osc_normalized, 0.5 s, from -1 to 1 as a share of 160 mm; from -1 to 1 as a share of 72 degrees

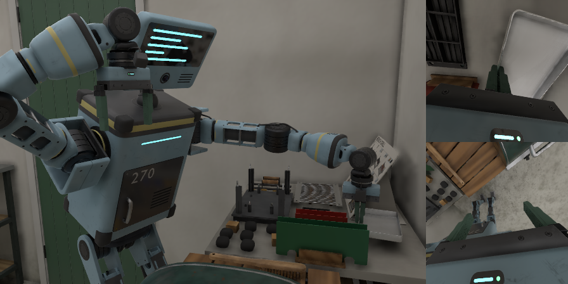R 325 -266 442, 0 0 -100, 0 -100 0, 110. L 657 406 64, 0 0 -100, 97 25 0, 2. Base. Camera 961 -747 532, -62 77 -18, 78 62 -2

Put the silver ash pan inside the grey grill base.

[0.000, 0.000, 0.000, 0.000, 0.000, 0.000, -1.00, -0.182, 0.029, 0.544, 0.003, 0.001, -0.211, 1.00, 0.000, 0.000, 0.000]
